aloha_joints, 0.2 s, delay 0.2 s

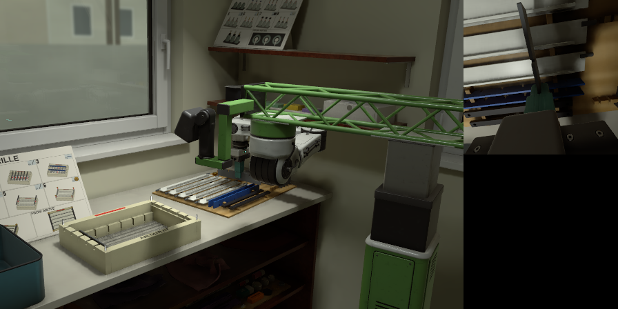R joints 93 93 -89 104 93 -90 14, 691 -408 91, 0 0 -100, -4 -100 0, 3. Torso joints 265. Base. Camera -322 1280 678, 51 -82 -25, -84 -54 3
[1.626, 1.629, -1.545, 1.823, 1.628, -1.577, 0.238, 0.03, 0.265, 0.000, 0.000, 0.000]

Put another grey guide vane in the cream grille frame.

[1.584, 1.669, -1.502, 2.076, 1.695, -1.583, 0.523, 0.00, 0.263, 0.000, 0.000, 0.000]
